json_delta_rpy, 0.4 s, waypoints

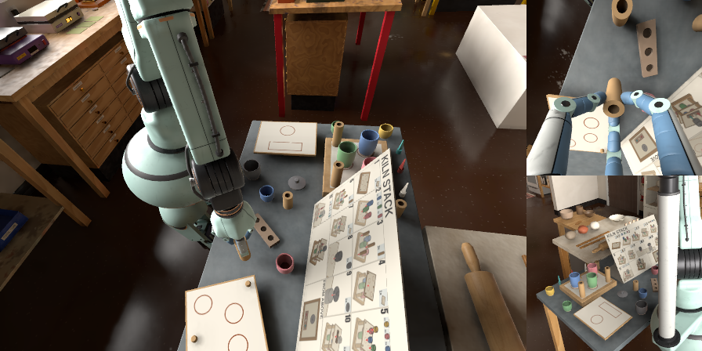R 228 -279 116, 0 0 -100, 100 0 0, 24, tips 0 -21 146, 17 10 146, -17 9 147. Base. Camera 386 -554 705, -18 62 -76, 98 18 -9

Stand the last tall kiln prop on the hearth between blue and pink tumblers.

{"arm": {"position": {"x": 106.1, "y": 103.1, "z": 64.7}, "rotation": {"roll": 0.1, "pitch": 0.2, "yaw": 5.7}, "grip": 0.07, "thumb": {"thumb_x": 0.0, "thumb_y": 7.0, "thumb_z": -3.0}, "index": {"index_x": -10.0, "index_y": -6.0, "index_z": -5.0}, "middle": {"middle_x": 11.4, "middle_y": -6.4, "middle_z": -5.4}}, "base": {"forward": -0.2, "left": 0.0, "turn_left": 0.0}}
